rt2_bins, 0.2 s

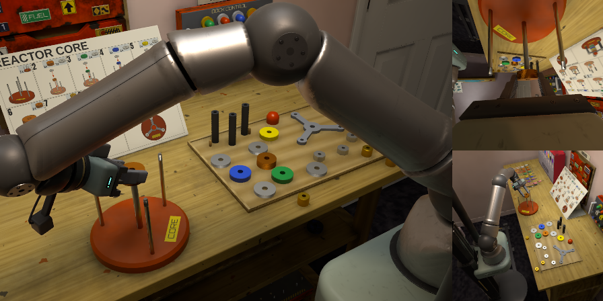R 374 426 1021, 36 -74 -57, 90 45 0, 43. Base. Camera -211 582 1479, 70 -42 -58, -51 -86 1

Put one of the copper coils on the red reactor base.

0 128 128 117 128 128 128 180 128 128 128
